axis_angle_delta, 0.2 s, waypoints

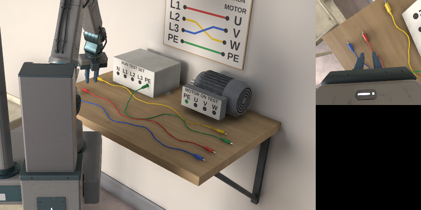R 543 -78 83, 26 8 -96, 31 -95 0, 24. Base. Camera -1280 -162 863, 89 -10 -44, -8 -100 5

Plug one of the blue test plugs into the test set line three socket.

position: 0.1 3.2 -1.1; rotation: -0.02 0.05 1.00 10.0
